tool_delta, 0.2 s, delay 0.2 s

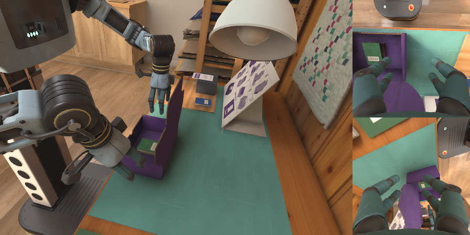R -95 367 307, 21 93 31, -83 0 55, 45, tips 18 -31 131, 19 31 131, -19 31 131, -19 -31 131. L -34 414 650, 0 100 -1, 21 1 98, 77, tips 18 47 131, 19 -47 131, -19 -47 131, -19 47 131. Base. Camera 1246, 4 59 81, 100 -7 0

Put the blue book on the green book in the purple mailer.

R500500500500500500501t500500500i500500500m500500500r500499500 L478611499499501497501t500500500i500500500m500501500r500500500
